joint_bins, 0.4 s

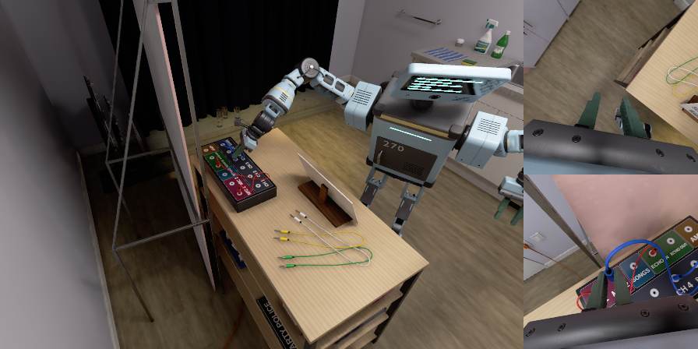R joints -12 134 2 86 -91 40 -106, 572 -621 243, 43 -47 -77, -72 -69 2, 13. L joints 6 121 33 111 114 -79 36, 449 373 355, 26 0 -97, 0 -100 0, 33. Torso joints 444. Base. Camera 1395 109 1086, -61 -43 -66, -58 82 0

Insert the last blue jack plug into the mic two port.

94 108 136 135 4 98 214 0 128 128 128 128 128 128 128 77 128 128 128 128
